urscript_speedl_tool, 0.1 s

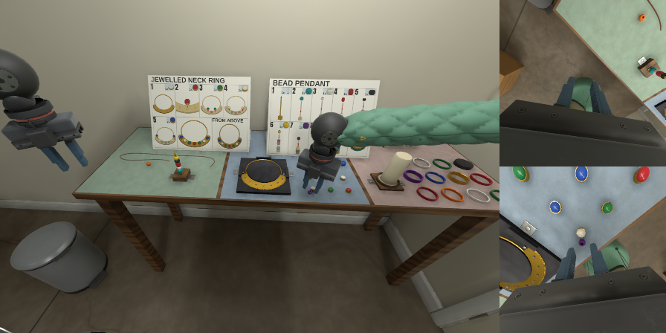R 200 450 417, 0 100 0, 83 0 -56, 28. L -447 308 366, 0 100 0, 89 0 45, 30. Head 7 41. Camera 488, 0 66 75, 100 0 0

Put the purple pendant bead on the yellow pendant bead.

speedl(in_tool([0.002, 0.001, 0.059, 0.00, 0.00, 0.00]), a=5) # right
rq_move(190) # right
speedl(in_tool([0.000, 0.000, 0.000, 0.00, 0.00, 0.00]), a=5) # left
rq_move(185) # left
set_head([0.00, 0.00])
